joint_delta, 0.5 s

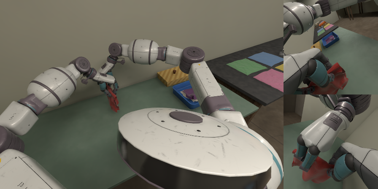R joints 142 34 -99 77 127 -64 -42, 846 -55 228, 0 0 -100, 17 99 0, 0, tips 22 48 152, 29 68 154, 5 68 154. L joints 139 30 -93 86 128 -68 -47, 750 -38 227, -1 0 -100, 17 99 0, 1, tips 23 -50 150, 30 -71 154, 6 -71 154. Torso joints 282. Base. Camera 83 150 773, 64 -40 -65, -57 -82 -5

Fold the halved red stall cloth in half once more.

R502499502497500495501500t502519493i499486494m501495498 L501499503497501496502499t501486495i499512495m501506497 B500500500
